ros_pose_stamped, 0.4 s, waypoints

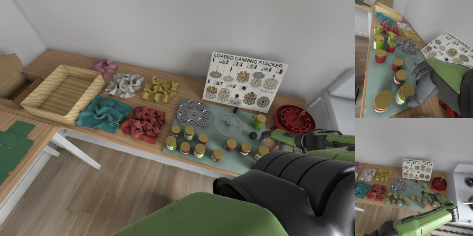R 204 -545 139, -2 12 -99, 99 14 0, 60, tips 15 9 124, 24 84 126, 6 84 125, -10 41 66. Base. Head -25 57. Camera 113 -30 853, 49 -23 -84, -42 -91 0
pose: {position: {x: 0.2045, y: -0.5449, z: 0.1391}, orientation: {x: -0.655, y: -0.753, z: -0.041, w: 0.046}}
gripper: {position: 0.0603}
thumb: {thumb_x: 0.0147, thumb_y: 0.0089, thumb_z: 0.1245}
index: {index_x: 0.0241, index_y: 0.0845, index_z: 0.1255}
middle: {middle_x: 0.0063, middle_y: 0.0840, middle_z: 0.1254}
ring: {ring_x: -0.0102, ring_y: 0.0407, ring_z: 0.0658}
base: {forward: 0.0000, left: 0.0000, turn_left: 0.000}
head: {pan: -0.437, tilt: 0.996}

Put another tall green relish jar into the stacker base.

pose: {position: {x: 0.2047, y: -0.5448, z: 0.0943}, orientation: {x: -0.804, y: -0.591, z: -0.051, w: 0.038}}
thumb: {thumb_x: 0.0149, thumb_y: 0.0096, thumb_z: 0.1244}
index: {index_x: 0.0239, index_y: 0.0839, index_z: 0.1255}
middle: {middle_x: 0.0062, middle_y: 0.0834, middle_z: 0.1255}
ring: {ring_x: -0.0102, ring_y: 0.0406, ring_z: 0.0659}
base: {forward: -0.0001, left: 0.0000, turn_left: 0.000}
